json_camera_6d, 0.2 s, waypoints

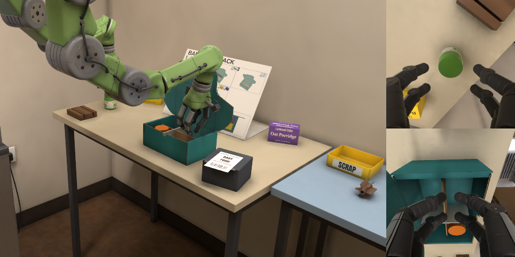R -11 -3 1404, -23 82 52, -69 24 -69, 11, tips 18 -14 146, 18 14 146, -18 14 147, -18 -13 146. L -360 -189 1811, -3 88 47, -97 -13 19, 68, tips 19 42 146, 18 -42 147, -18 -41 146, -18 42 146. Base. Camera 1427, 5 -93 -37
{"right": {"position": [-0.011, -0.003, 1.404], "rotation": [0.691, 0.513, -0.510, -0.685, 0.239, -0.688], "gripper": 0.011, "thumb": [0.018, -0.014, 0.146], "index": [0.018, 0.014, 0.146], "middle": [-0.018, 0.014, 0.147], "ring": [-0.018, -0.013, 0.146]}, "left": {"position": [-0.360, -0.189, 1.811], "rotation": [-0.229, 0.448, -0.864, -0.973, -0.130, 0.191], "gripper": 0.068, "thumb": [0.019, 0.042, 0.146], "index": [0.018, -0.042, 0.147], "middle": [-0.018, -0.041, 0.146], "ring": [-0.018, 0.042, 0.146]}, "base": [0.000, 0.000, 0.000]}

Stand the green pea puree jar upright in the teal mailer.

{"right": {"position": [-0.010, -0.003, 1.404], "rotation": [0.683, 0.514, -0.519, -0.694, 0.236, -0.680], "gripper": 0.011, "thumb": [0.018, -0.013, 0.146], "index": [0.018, 0.013, 0.146], "middle": [-0.018, 0.013, 0.147], "ring": [-0.018, -0.013, 0.146]}, "left": {"position": [-0.361, -0.156, 1.823], "rotation": [-0.229, 0.447, -0.864, -0.973, -0.130, 0.191], "gripper": 0.048, "thumb": [0.019, 0.032, 0.146], "index": [0.018, -0.032, 0.147], "middle": [-0.018, -0.031, 0.147], "ring": [-0.018, 0.031, 0.146]}, "base": [0.001, 0.000, 0.000]}
